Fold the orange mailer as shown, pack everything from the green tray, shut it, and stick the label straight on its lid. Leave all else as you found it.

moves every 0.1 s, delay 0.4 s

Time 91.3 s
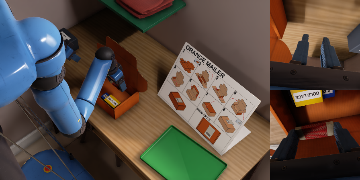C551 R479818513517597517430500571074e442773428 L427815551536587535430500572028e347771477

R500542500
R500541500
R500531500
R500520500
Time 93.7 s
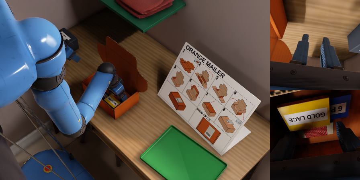C551 R479838513517597517430500571084e442773428 L427815551536587535430500572028e347771477

R535503450497499503500
R536504449
R535504450498500502500
R534505450497499502500
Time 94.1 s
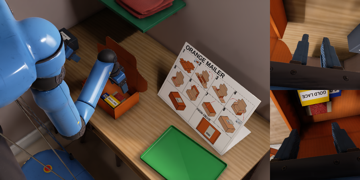C551 R483818507517597516430500571067e442773425 L427815551536587535430500572028e347771477

R535504450497499502500
R535504449497499502500 L500500500
R535504449497499501500
R535505450497499501500
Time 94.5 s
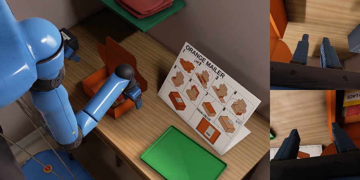C551 R499819486513598514429499570067e440774417 L427814551536587535430500572028e347771477

R535505450497500502500
R536504450497500502500
R536504449497499502500
R535504449497499502500
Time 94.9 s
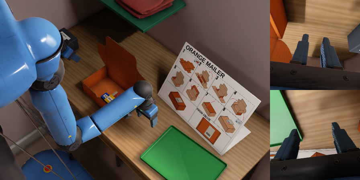C551 R514821464509599510427500569067e441774416 L427815551536587535430500572028e347771477

R535504449496499501500
R536503449496499501500
R536503449497499502500
R536504450497499502500
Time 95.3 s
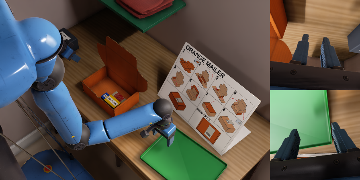C551 R530823442506600507427499568067e450773417 L427815551536587535430500572028e347771477

R535504450497499502500
R533503453
R520501470498500500500
R507499490
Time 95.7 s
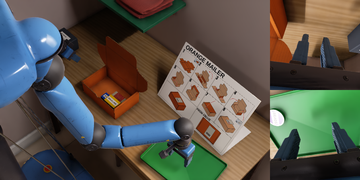C551 R545825420503600503426500567067e464770415 L427814551536587535430500572028e347771477

R501499500499500500500
hold
hold
R501521500
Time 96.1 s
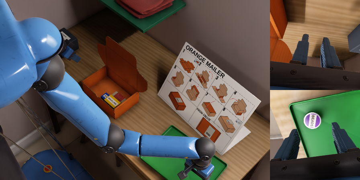C551 R558827402500600501425499566067e479764409 L427814551536587535430500572028e347771477

R501540499
R500536500
R500522500
R500513500
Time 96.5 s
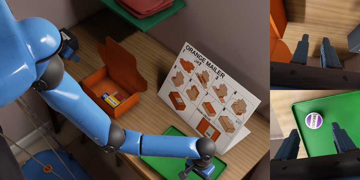C551 R559826402500600500425500566067e479764409 L427815551536587535430500572028e347771477

R499507500
R500503500
hold
R500500500
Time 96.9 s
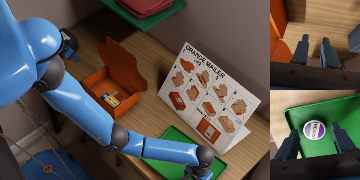C551 R559841402500600500425500566067e482762409 L427814551536587535430500572028e347771477

hold
R500500500500500500460
R500499500500500500460
R500499500500500500460
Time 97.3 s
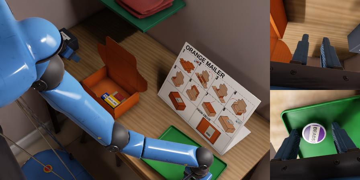C551 R559843402500600500425500566067e482762409 L427815551536587535430500572028e347771477

hold
hold
R500500500500500500460
R500500500500500500490
R500500500500500500490
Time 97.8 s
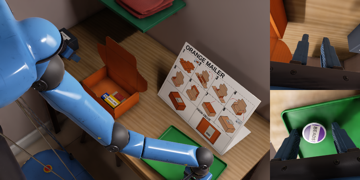C551 R559843402500600500425500566067e482762409 L427815551536587535430500572028e347771477

R500500500500500500490
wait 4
R493481508500499500500
R486464518500497499500
R474468532499495499500
R465479544499493500500
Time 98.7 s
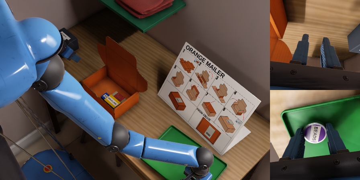C551 R559843402500600500425500566045e482762409 L427815551536587535430500572028e347771477

R461486549500492501500
R460488550500492501500
R460489550500492501500
R460489550500492501500
